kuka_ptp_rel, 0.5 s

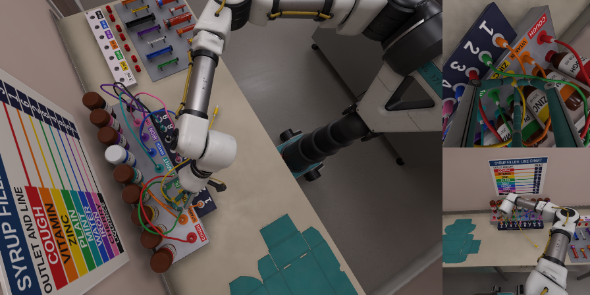R joints 89 36 -95 88 -118 57 -132, 715 -72 93, 57 14 -81, 79 19 59, 9, tips 0 -15 199, 5 5 199, -8 7 199. Torso joints 392. Base. Camera 624 -16 784, -18 -20 -96, -88 48 7

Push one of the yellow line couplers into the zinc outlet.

PTP_REL {A1 -0.43, A2 0.43, A3 -0.20, A4 0.69, A5 -0.64, A6 -0.26, A7 0.58}
GRIP(9.8)
SET_thumb({thumb_x 0.0, thumb_y 6.1, thumb_z -2.7})
SET_index({index_x -6.2, index_y -4.2, index_z -4.1})
SET_middle({middle_x 6.3, middle_y -3.3, middle_z -3.4})
